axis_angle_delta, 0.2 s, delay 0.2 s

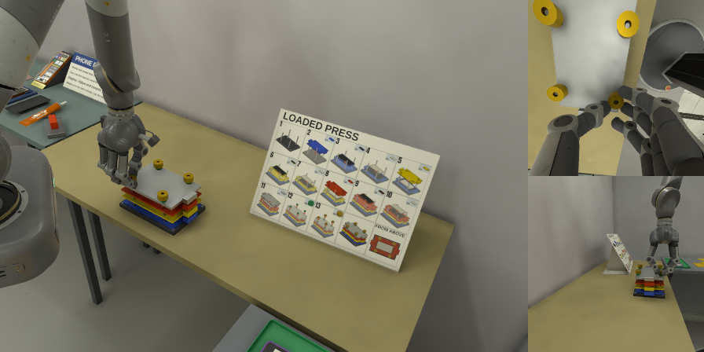R 320 330 118, -3 4 -100, -78 -62 0, 15, tips 0 -21 175, 30 12 178, 0 17 178, -30 3 175. Base. Camera 231 -630 794, 37 72 -58, 91 -41 7

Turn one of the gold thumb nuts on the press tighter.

position: 0.8 0.2 -0.1; rotation: 0.00 0.00 -1.00 42.7; gripper: 0.0; thumb: 0.0 2.6 -1.2; index: 0.0 -1.6 -0.7; middle: 0.0 -1.7 -0.7; ring: 0.0 -0.7 -0.3
base: 0.0 0.0 0.0
